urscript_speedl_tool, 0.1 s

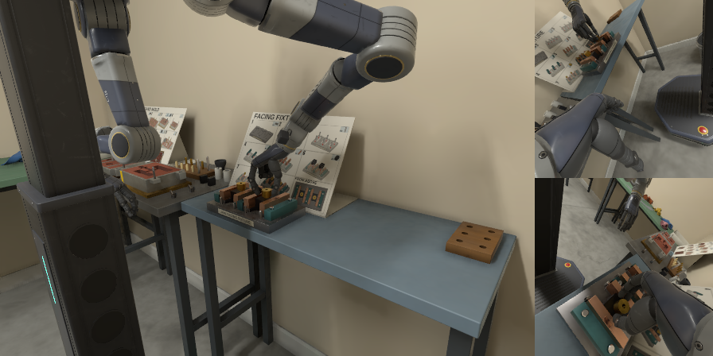R -16 301 854, 0 100 0, -93 0 38, 31, tips 15 24 124, 23 70 125, 7 70 125, -10 40 66, -21 39 60. L -479 366 887, 0 100 0, -100 0 -1, 96, tips 15 12 123, 21 -106 124, 4 -106 125, -13 -107 122, -28 -104 102. Base. Camera 1203, -1 30 96, 100 4 0

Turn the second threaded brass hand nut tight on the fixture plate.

speedl(in_tool([-0.008, -0.001, 0.001, 0.00, -0.01, -1.97]), a=5) # right
rq_move(172) # right
set_thumb([0.000, 0.000, 0.000]) # right
set_index([0.000, 0.000, 0.000]) # right
set_middle([0.000, 0.000, 0.000]) # right
set_ring([0.000, 0.000, 0.000]) # right
set_little([0.000, 0.000, 0.000]) # right
speedl(in_tool([0.000, 0.000, 0.000, 0.00, 0.00, 0.00]), a=5) # left
rq_move(0) # left
set_thumb([0.000, 0.000, 0.000]) # left
set_index([0.000, 0.000, 0.000]) # left
set_middle([0.000, 0.000, 0.000]) # left
set_ring([0.000, 0.000, 0.000]) # left
set_little([0.000, 0.000, 0.000]) # left
set_base([0.000, 0.000, 0.00])
